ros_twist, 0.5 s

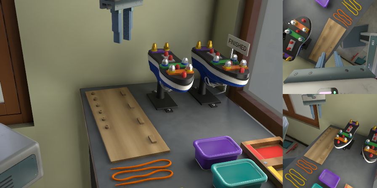R 466 -108 1040, 0 -1 -100, -100 4 0, 27. Base. Camera -107 -527 1229, 76 47 -44, 54 -84 3

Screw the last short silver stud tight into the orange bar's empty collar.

finished: true
